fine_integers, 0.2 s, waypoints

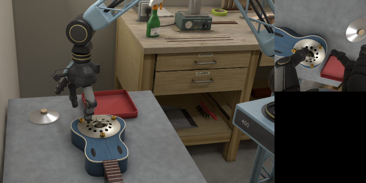R 643 -344 115, 1 0 -100, 12 -99 0, 75, tips 0 -51 176, 30 125 157, 0 47 178, -30 125 157. Camera 1017 730 780, -42 -78 -46, -89 45 7
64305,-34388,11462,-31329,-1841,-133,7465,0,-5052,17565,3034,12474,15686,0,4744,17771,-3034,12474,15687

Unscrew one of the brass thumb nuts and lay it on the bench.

64238,-34337,11046,-31045,4716,-139,6592,0,-4552,17565,3034,12494,15731,0,4244,17771,-3034,12495,15731
